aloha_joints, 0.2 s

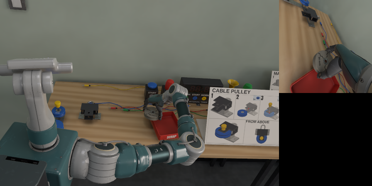R joints 63 59 -58 74 102 -68 -50, 602 -321 892, 1 1 -100, 57 82 1, 84, tips 15 -2 125, 23 97 126, 6 96 125, -10 42 60, -22 40 54. Torso joints 645. Base. Camera -401 -267 1778, 79 2 -61, 11 -99 10
[1.105, 1.035, -1.014, 1.283, 1.788, -1.189, -0.865, 0.87, 0.015, -0.002, 0.125, 0.023, 0.097, 0.126, 0.006, 0.096, 0.125, -0.010, 0.042, 0.060, -0.022, 0.040, 0.054, 0.645, 0.000, 0.000, 0.000]

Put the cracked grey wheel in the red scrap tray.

[1.087, 1.059, -0.986, 1.191, 1.807, -1.207, -0.944, 0.72, 0.015, 0.024, 0.126, 0.022, 0.087, 0.128, 0.006, 0.082, 0.125, -0.011, 0.042, 0.059, -0.021, 0.040, 0.055, 0.645, 0.000, 0.000, 0.000]
